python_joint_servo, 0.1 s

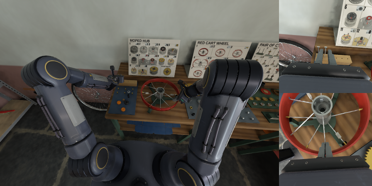R joints -30 38 -56 107 51 49 -113, 476 -217 79, 21 37 -91, 87 -50 -1, 2. L joints 7 36 6 108 -158 28 139, 640 224 128, 87 0 -50, 1 -100 0, 16. Torso joints 480. Base. Head 5 52. Camera 48 7 679, 61 5 -79, 9 -100 0
right.servo_j([-0.520, 0.660, -0.969, 1.876, 0.887, 0.849, -1.974])
right.gripper.move(0.002)
left.servo_j([0.115, 0.628, 0.104, 1.876, -2.750, 0.481, 2.418])
left.gripper.move(0.016)
torso.move(0.480)
base.move(0.000, 0.000, 0.000)
head.move(0.087, 0.906)

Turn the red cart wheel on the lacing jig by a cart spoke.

right.servo_j([-0.523, 0.657, -0.972, 1.883, 0.888, 0.839, -1.976])
right.gripper.move(0.000)
left.servo_j([0.114, 0.628, 0.103, 1.876, -2.750, 0.481, 2.417])
